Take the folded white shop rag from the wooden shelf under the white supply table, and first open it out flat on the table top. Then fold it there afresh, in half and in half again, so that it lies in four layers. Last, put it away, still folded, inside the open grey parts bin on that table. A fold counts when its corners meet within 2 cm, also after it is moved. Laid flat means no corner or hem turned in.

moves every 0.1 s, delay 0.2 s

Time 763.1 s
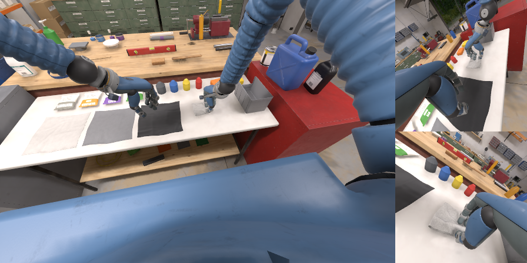C555 R523663418499600502481498598028t528552695i537604698m507609698r478609693e552496346 L437627377500600500444500417043t527459698i537391700m507391700r478390694e377477292

Rt500502500r500495500
R500498502t499498501i500499501r500495500
Rt499494502i500501501r500496500
Rt499492503i500502502m500500501r500496500
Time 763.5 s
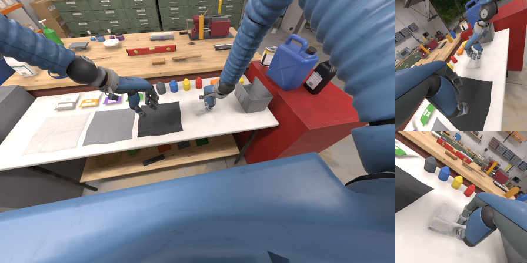C555 R522663419500600502481497598010t528563693i537596697m507602698r478603694e551497346 L437627377500600500444500417043t527459698i537391700m507391700r478390694e377477292

Rt499492502i500502501
Rt500494502i500502501r500498500
Rt500495502m500500501r500498500
Ri500502501
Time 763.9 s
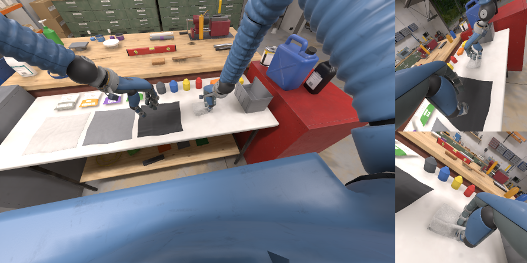C555 R522662420500600503481497598019t527554696i537597698m507601698r478598693e551497346 L437627377500600500444500417043t527459698i537391700m507391700r478390694e377477292

Rt500496501
Rt500497501r500499500
hold
hold
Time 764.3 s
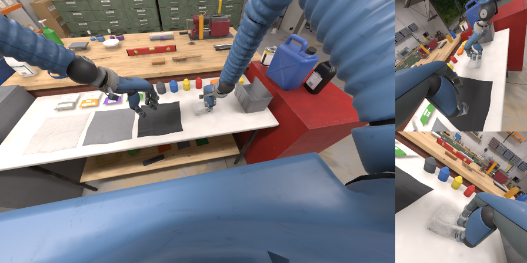C555 R522662420500600503481497598022t527552697i537599699m507601699r478596693e551496346 L437627377500600500444500417043t527459698i537391700m507391700r478390694e377477292

R501500498502500500500
R501499497504500501500
R501498497505500501500
R501498497505500501500
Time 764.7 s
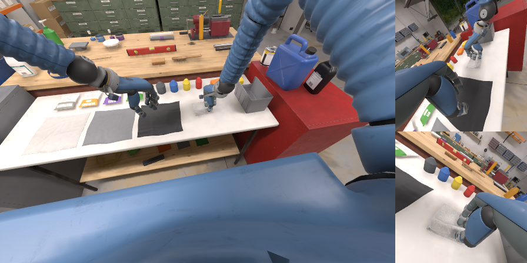C555 R522662420500600503481497598023t527551697i537599699m507601699r478595693e551496346 L437627377500600500444500417043t527459698i537391700m507391700r478390694e377477292

R501498498505500501500
R501498498505500501500
R501499498504500501500r500499500
R501499499t500495500i500504500m500503500r500509500
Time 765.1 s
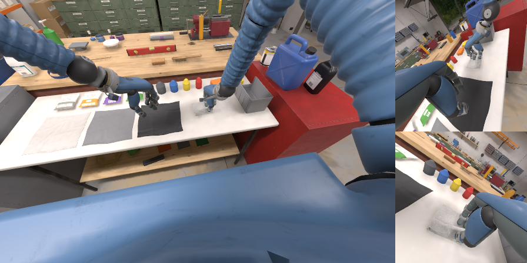C555 R522661419498600509481490598024t527551698i537599699m507601699r478595693e552497347 L437627377500600500444500417043t527459698i537391700m507391700r478390694e377477292

Rt500493500i500506500m500504500r500511500
Rt500492500m500504500
hold
Rt500495501
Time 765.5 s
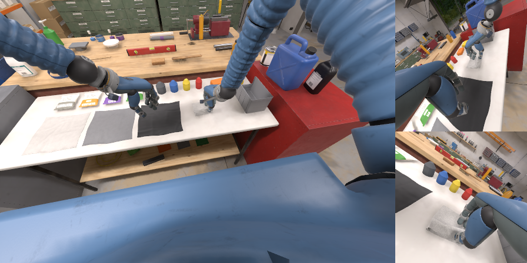C555 R522661420498599512481488597031t527547697i537604699m507604699r478604693e553497347 L437627377500600500444500417043t527459698i537391700m507391700r478390694e377477292

hold
R501500499499500500500
R501501500496500499500
R501502501494500499500t500498501
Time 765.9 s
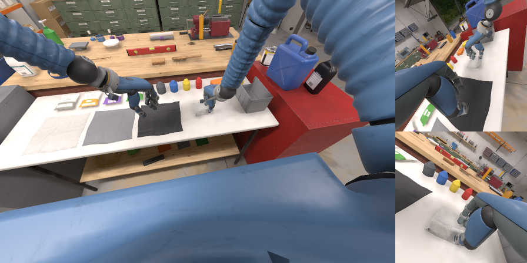C555 R522661420498599512481488598036t526543698i537605699m507605699r478606694e553497347 L437627377500600500444500417043t527459698i537391700m507391700r478390694e377477292

R500502502492500498500
R501502502493500499500t500496501i500502500m500502500r500502500
R500501501
R501500501t500493500i500504500m500504500r500504500
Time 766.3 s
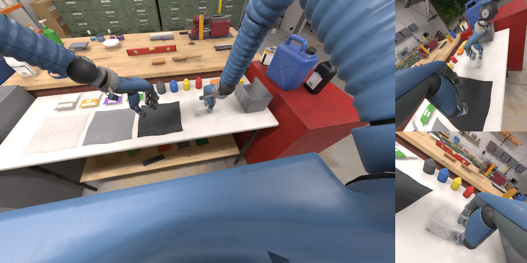C555 R522662420499600504481496598036t526544698i537605699m507605699r478606694e552497347 L437627377500600500444500417043t527459698i537391700m507391700r478390694e377477292

R500500501t500492500m500504500
R500500502t500491500i500504500m500506500r500504500
R500500502t500493500m500506500
R500500502t500492500i500504500m500507501r500504500
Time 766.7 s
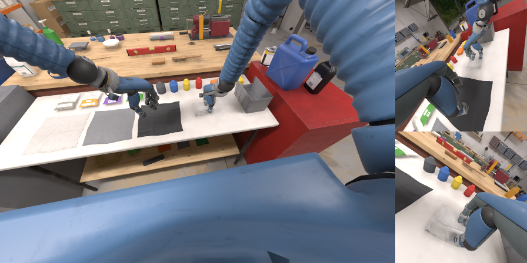C555 R522662421499600501481499598045t526538698i537609699m507609699r478610694e551497346 L437627377500600500444500417043t527459698i537391700m507391700r478390694e377477292

R500500502m500506501
R500500502500500500500t501493500i500504500m500506501r500504500
R500500502m500505500
Rt501496500
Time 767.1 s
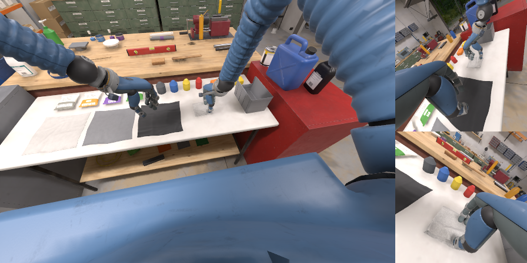C555 R522662422499600502481498598057t526532698i537613699m507616700r478614694e551497346 L437627377500600500444500417043t527459698i537391700m507391700r478390694e377477292

Rt500499500m500502500r500498500
Rt500506500i500498500m500498500r500495500
Rt501512499i500495499m500496499
Rt501517498i500493499m500495499
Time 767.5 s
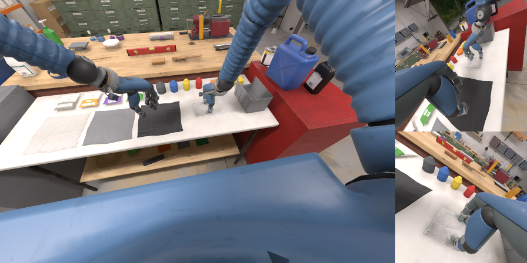C555 R522662423500600501481499598062t526529698i537615699m507619699r478615694e551497346 L437627377500600500444500417043t527459698i537391700m507391700r478390694e377477292

hold
Rt500505499m500497500r500498500
Rt500498501m500498501r500497500
Rt499496502i500500501r500496500
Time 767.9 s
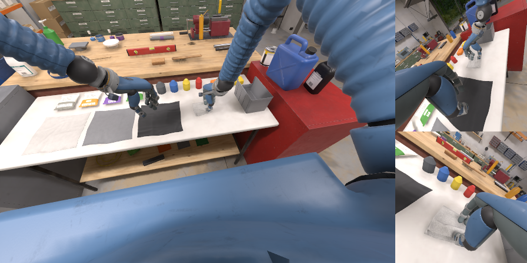C555 R522662423500600501481499598041t527544696i537609698m507614698r478612694e551497347 L437627377500600500444500417043t527459698i537391700m507391700r478390694e377477292

Rt499495502i500501501
R501499499501500500500m500499500r500497500
R501500499503500500500i500499500m500498500r500497500
hold
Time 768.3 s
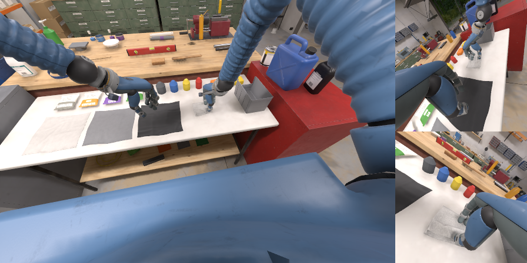C555 R522662423500600502481498598042t527542697i537609699m507612699r478608694e551497347 L437627377500600500444500417043t527459698i537391700m507391700r478390694e377477292

hold
R501501500t500497500i500502500m500501500r500503500
R500501501t500496500i500504500m500503500r500507500
R500501502t500489500i500512500m500509500r500514500
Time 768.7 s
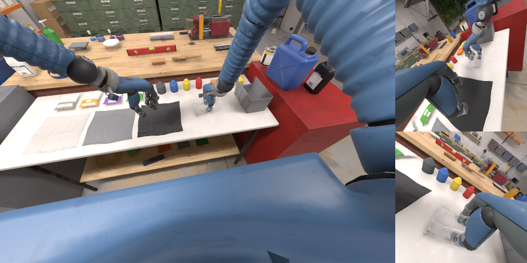C555 R522662423500600504481496598043t527541698i537608699m507611699r478605694e550497347 L437627377500600500444500417043t527459698i537391700m507391700r478390694e377477292

Rt500495500i500505500m500504500r500508500
R501501502500500500500t500487500i500509500m500509500r500511500
R501500501t500491501i500503501m500503501r500504500
R500500502t500486501i500507501m500507501r500508500
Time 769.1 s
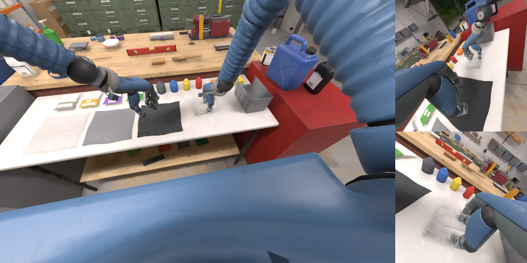C555 R521662424500600504481496598056t526535697i537617699m507617699r478617694e550498347 L437627377500600500444500417043t527459698i537391700m507391700r478390694e377477292

R500500501t500489500i500505500m500504500
Rt501490500
R501501499
hold
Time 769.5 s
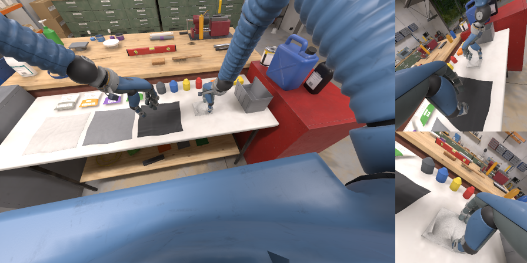C555 R521662425500600503481497598076t526522698i537624700m507624700r478625694e550498347 L437627377500600500444500417043t527459698i537391700m507391700r478390694e377477292

Rt501499500
Rt500504500i500499500r500494500
Rt500508500i500497500m500499500
Rt501515499i500493499m500497499
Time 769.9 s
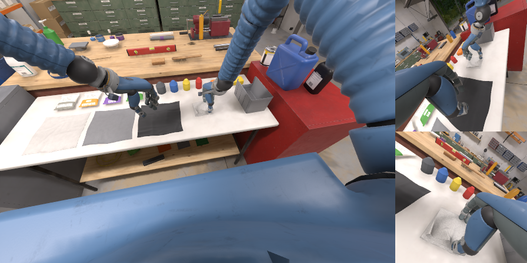C555 R521662425500600503481497598079t526520698i537625700m507625699r478626694e550498347 L437627377500600500444500417043t527459698i537391700m507391700r478390694e377477292

R501500497500500500500t501522498i499489499m500494499
R501498497t501522497i499489499m500493499r500498500
R501494497499500500500t501512499m500493500r500495500
R501488499t500503500i500497500m500496500r500496500
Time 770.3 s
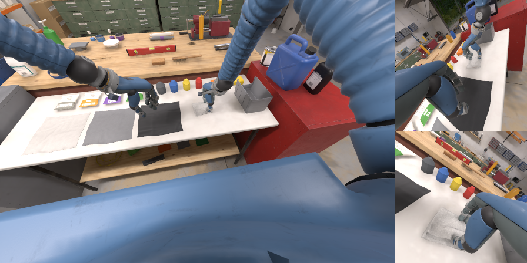C555 R521662425500600502481498598055t527537696i537616699m507620698r478620694e550498347 L437627377500600500444500417043t527459698i537391700m507391700r478390694e377477292

R500483499499500500500t500493502i500503501m500501501r500501500
R497477498499500500500t499487502i501507501m500504501r500504500
R492472495t499486502i501508501m500504501r500505500
R486468493499500500500t499492501i500504500m500501500r500501500
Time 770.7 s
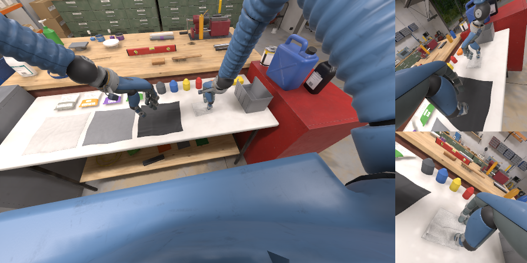C555 R521659424500600502481498598048t527541697i536613699m507617699r478617694e550496345 L437627377500600500444500417043t527459698i537391700m507391700r478390694e377476292

R481465490i500501500
R479468489t500501500i500499500m500499500
R481472490t500501500r500499500
R487480493
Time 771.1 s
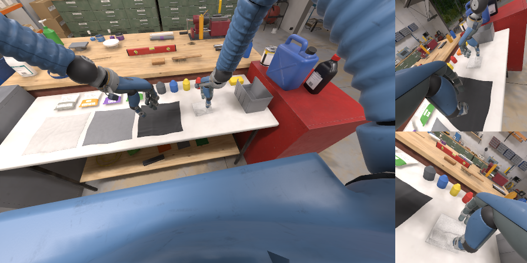C555 R516649422500600501482499598062t526531698i537619699m507619699r478620694e546488340 L437627377500600500444500417043t527459698i537391700m507391700r478390694e377476292

hold
hold
hold
hold
